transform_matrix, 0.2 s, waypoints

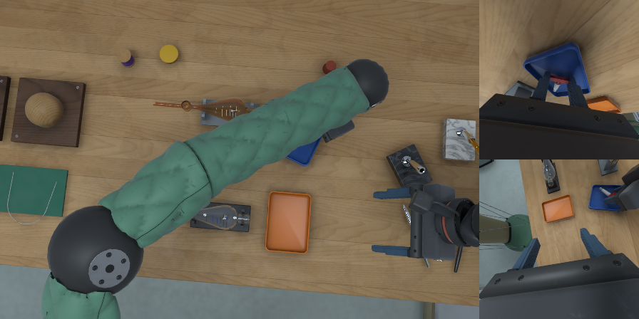R 750 -134 190, -16 53 -83, 98 17 -8, 80. L 908 20 22, -27 30 -91, -74 -67 0, 34. Camera 710 105 971, 10 3 -99, 26 -97 0
right matrix: -0.100 0.981 -0.164 0.750 0.831 0.173 0.529 -0.134 0.548 -0.083 -0.833 0.190; gripper: 0.080
left matrix: 0.609 -0.744 -0.275 0.908 -0.681 -0.668 0.300 0.020 -0.407 0.004 -0.913 0.022; gripper: 0.034

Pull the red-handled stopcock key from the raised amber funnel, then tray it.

right matrix: -0.099 0.981 -0.164 0.750 0.831 0.173 0.529 -0.134 0.548 -0.084 -0.832 0.190
left matrix: 0.609 -0.744 -0.275 0.908 -0.681 -0.668 0.300 0.021 -0.407 0.005 -0.913 0.021; gripper: 0.044
